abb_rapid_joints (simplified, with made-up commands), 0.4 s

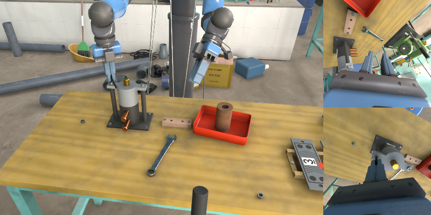R joints -23 45 54 0 -99 -25, 635 18 207, 0 0 -100, -75 67 0, 6. L joints 21 4 113 23 -80 -72, 562 314 226, 65 -15 -74, 65 62 44, 26. Torso joints 831. Base. Camera 1307 555 662, -73 -36 -58, -43 90 -2
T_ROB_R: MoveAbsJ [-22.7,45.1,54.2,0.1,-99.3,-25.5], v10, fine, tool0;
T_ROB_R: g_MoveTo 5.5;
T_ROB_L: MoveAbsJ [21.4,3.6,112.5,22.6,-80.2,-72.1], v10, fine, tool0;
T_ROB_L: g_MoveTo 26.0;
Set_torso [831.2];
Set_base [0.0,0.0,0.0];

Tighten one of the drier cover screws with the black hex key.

T_ROB_R: MoveAbsJ [-22.7,45.3,53.7,-0.2,-99.1,-19.3], v10, fine, tool0;
T_ROB_R: g_MoveTo 0.0;
Set_base [0.0,0.1,0.0];
